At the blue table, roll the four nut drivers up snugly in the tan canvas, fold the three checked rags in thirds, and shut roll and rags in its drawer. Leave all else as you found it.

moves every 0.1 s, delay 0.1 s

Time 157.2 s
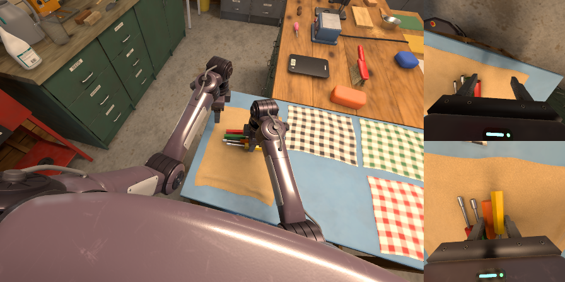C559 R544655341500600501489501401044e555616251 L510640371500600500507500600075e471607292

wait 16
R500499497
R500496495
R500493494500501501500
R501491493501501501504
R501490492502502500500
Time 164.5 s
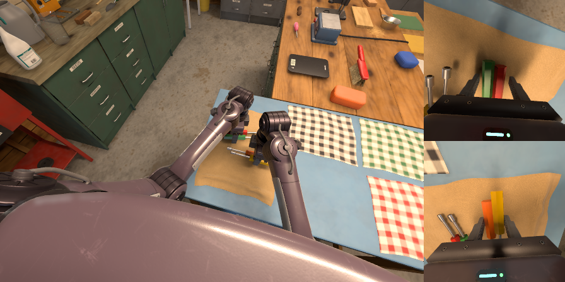C559 R546649323499600499471499404043e556620237 L527656354500600501506499600066e472612283

L500499499500500500497
hold
L500499499500500500497
hold
L499499499500500500497
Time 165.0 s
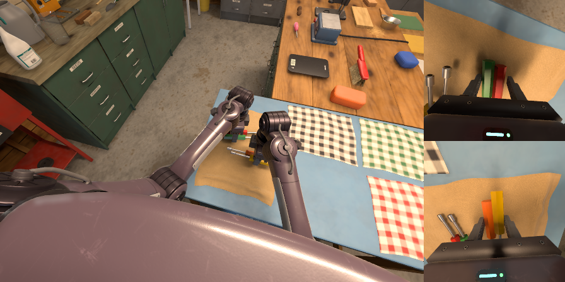C559 R546649323499600499471499404043e556620237 L528655354500600500505500600057e472612283

hold
L499500499500500500497
hold
L499499499500500500497
hold
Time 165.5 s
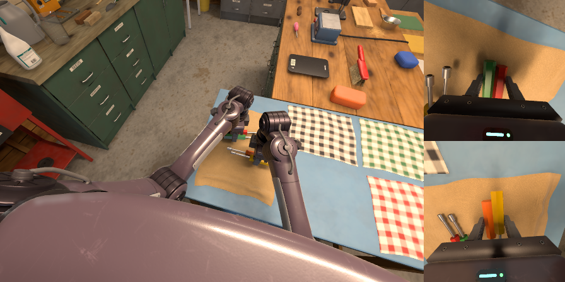C559 R546649323499600499471499404043e556620237 L527656354500600500505500600051e472612283

L500499499500500500497
hold
L500499499501500499497
hold
L499500499500500500497
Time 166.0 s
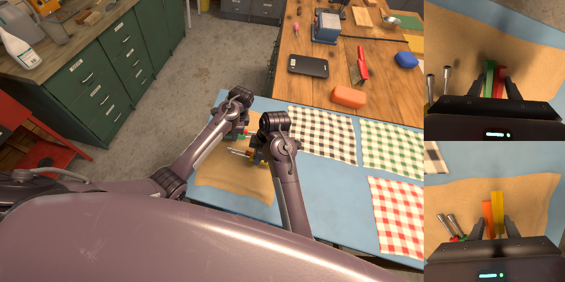C559 R546649323499600499471499404043e556620237 L528655354501600500505500600046e472612283

L499501499500500500497
hold
hold
hold
hold
hold
hold
hold
hold
hold
hold
hold
hold
hold
hold
hold
hold
L499501499500500500497
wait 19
L499499500500501501500
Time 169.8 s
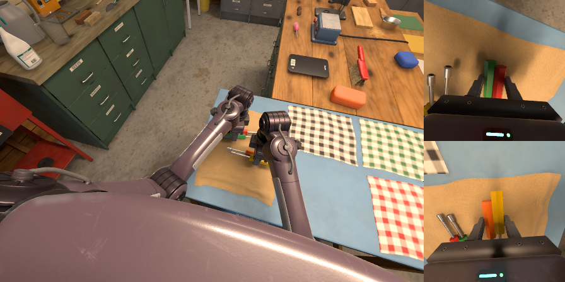C559 R546649323499600499471499404043e556620237 L528655354501600500505500600046e472612283

L498497501
L497497504500502500497
L497497506500504500497
L498497508500507500500
L497497509500508500500
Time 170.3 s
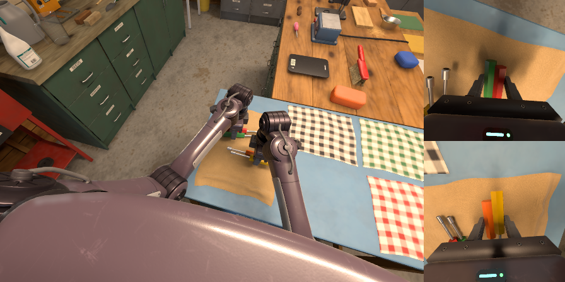C559 R546649323499600499471499404043e556620237 L527654356500600500509500600044e473611284

L497498510500508500500
L497499511501508500500
L496499510500507500500
L496499509500507500500
L498500506500505500500
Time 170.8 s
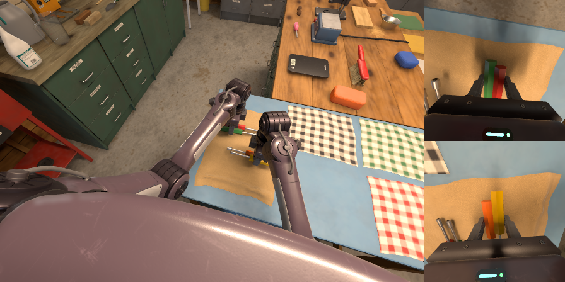C559 R546649323499600499471499404043e556620237 L525654362499600500524501597044e474608288

L498502502
L499503500
L500503499501500500500
L500504499
L499504499500500500500
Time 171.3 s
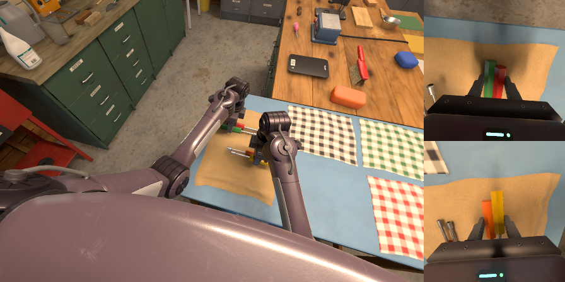C559 R546649323499600500471499404043e557620237 L525655365499600500529500596044e474608290

hold
hold
hold
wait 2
L500500499500500500500
hold
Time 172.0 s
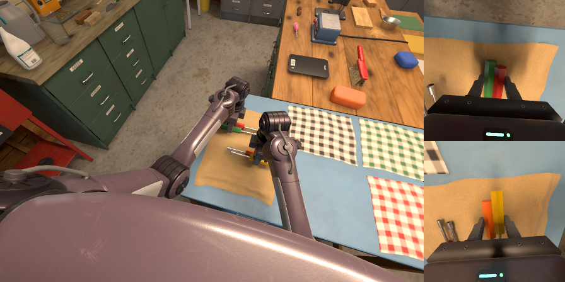C558 R546649324499600500471499404043e557620238 L525655365500600500529500596044e474607290

hold
L499500499
hold
L500499499
L500499499
hold
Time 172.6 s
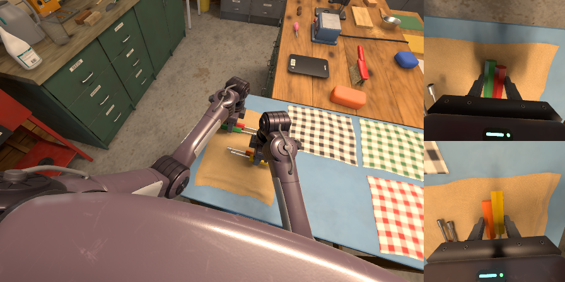C559 R546649323499600500471499404043e556620237 L525655364499600499529501596044e474607290

hold
L499499498500500500505
hold
hold
hold
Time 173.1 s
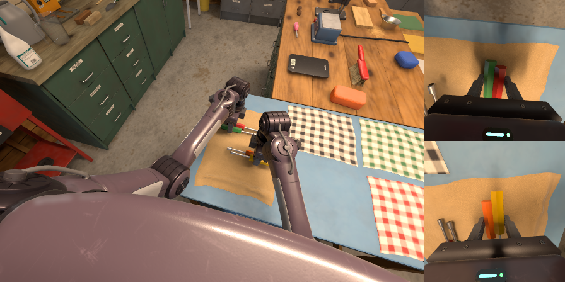C559 R546649323499600499471499404043e556620237 L525655364499600499529501596049e474608290

L500499500500500500504
hold
L500499499
hold
hold
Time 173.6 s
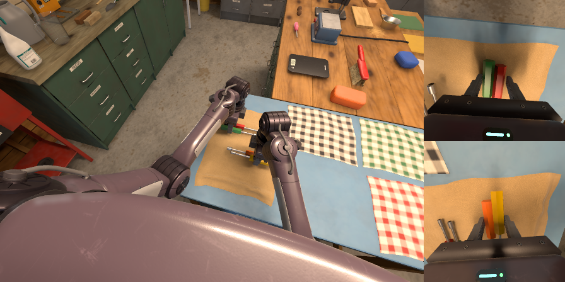C559 R546649323499600499471499404043e556620237 L525655364499600499529501596053e475607290

hold
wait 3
L498498499
L498497499501500500500
L498494499
L499491499
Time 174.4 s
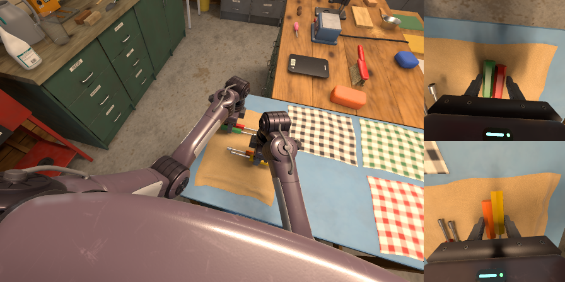C559 R546649323499600499471499404043e556620237 L525654364499600500529500596053e474608289

L499488499
L499486501
L498488508
L496491516500500500497
L495495523
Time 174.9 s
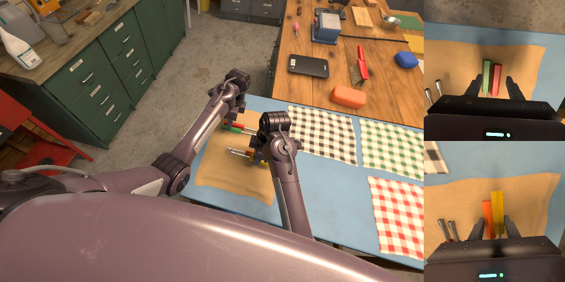C559 R546649323499600500471499404043e556620237 L524648367499600500529500596053e475606291

L495498527
L496499528
L496499528
L495499527501500499496
L495498525
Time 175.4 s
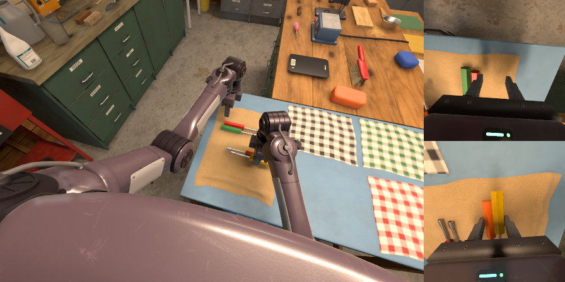C559 R546649323499600499471499404043e556620237 L522647383499600500529501596046e477596302

L497498514
L499498503
hold
hold
hold
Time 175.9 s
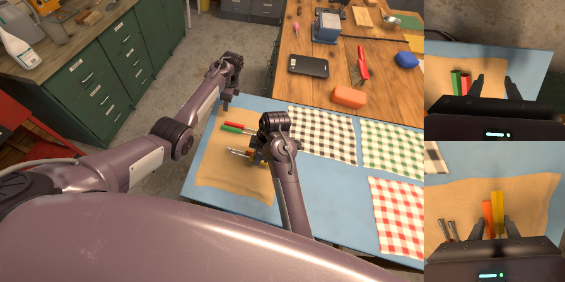C559 R546649323499600499471499404043e556620237 L521647388500600500529500596046e478590308

hold
hold
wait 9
R500494507507500497500
R500489516513500495500
R500488518515500495500
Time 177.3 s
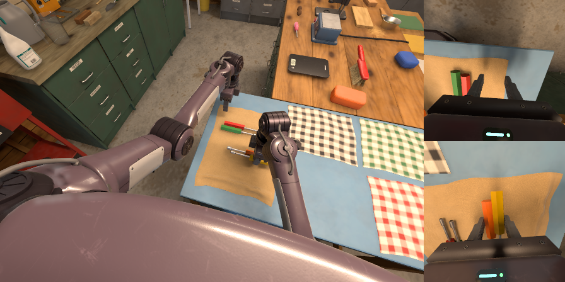C559 R546648325501600504471504404043e558620236 L521647388500600500529500596046e478590308

R500490519515500496500
R500493522514500496500
R502495525512500497500
R503497526510500497500
R503499527509500497500
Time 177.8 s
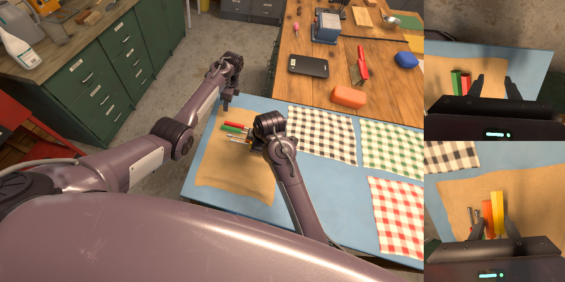C559 R547644337509595530473531409043e567619238 L521647388500600500529500596046e478590308

R504500527509500497500
R504501526510500498500
R503503522509500498500
R502504516506500498500
R501505509503500499500
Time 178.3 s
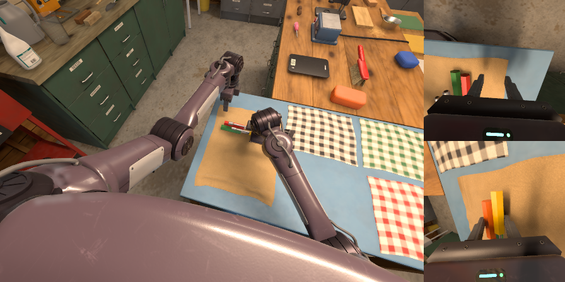C559 R549645352514588545475547416043e574616244 L521647388500600500529500596046e478590308

R500506504
R500507500
R500506499
R500505499
R499504499
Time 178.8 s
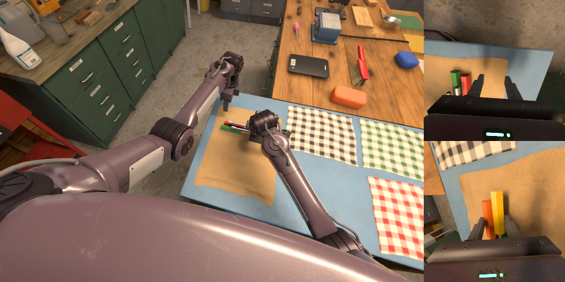C559 R550649355515587547475550417043e575616245 L521647388500600500529500596046e478590308

R499503499501500500500
R500503499
hold
hold
hold
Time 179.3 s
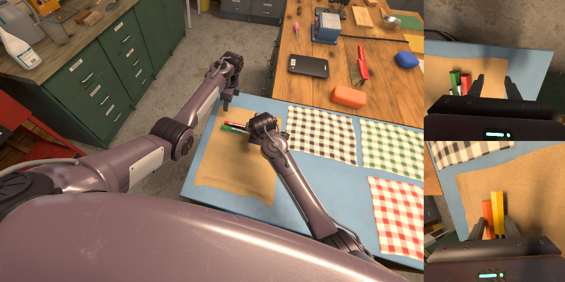C559 R550651355515586548475550417043e575616245 L521647388500600500529500596046e478590308

hold
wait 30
R499500498
hold
R500500499
R500501499
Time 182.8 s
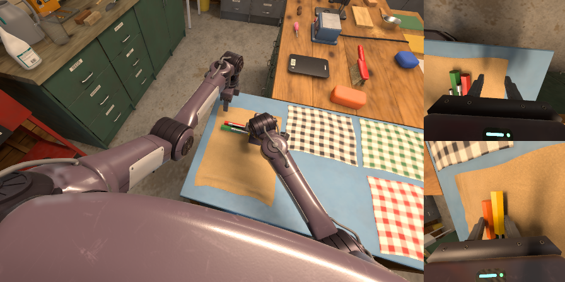C559 R549651355515586548475550417043e575616245 L521647388500600500529500596046e478590308

hold
hold
hold
hold
hold
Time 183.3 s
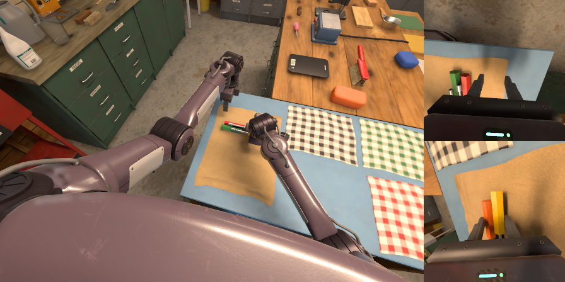C559 R550652355514586548475550417043e575616245 L521647388500600500529500596046e478590308

hold
hold
hold
R500498500500500500510
R500498499500500500505
hold
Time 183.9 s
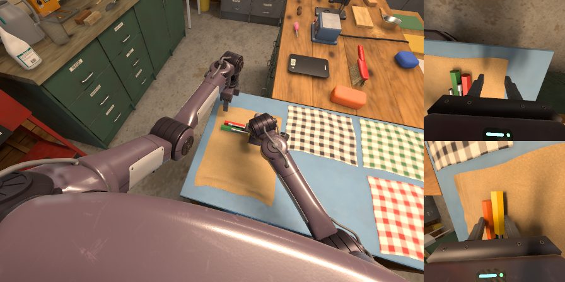C559 R550652355515587548475550417043e575616245 L521647388500600500529500596046e478590308

hold
hold
hold
R499499499499500500504
R499500498498500501500
